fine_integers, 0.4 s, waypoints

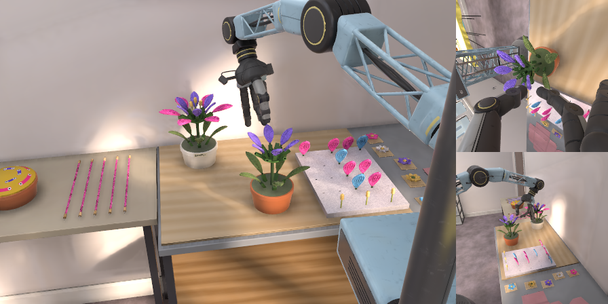R 767 274 261, -59 -19 -79, 80 4 -60, 16, tips 0 -21 176, 30 125 157, 0 19 178, -30 126 156. Camera -433 467 864, 86 -6 -51, -9 -100 -3
76691,27427,26105,-18087,-19995,8083,1649,0,-2106,17627,3034,12459,15714,0,1874,17816,-3034,12552,15598

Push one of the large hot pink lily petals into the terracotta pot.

80528,19366,25963,-22497,-22901,6677,1648,0,-2122,17623,3034,12405,15740,0,1862,17812,-3034,12446,15732
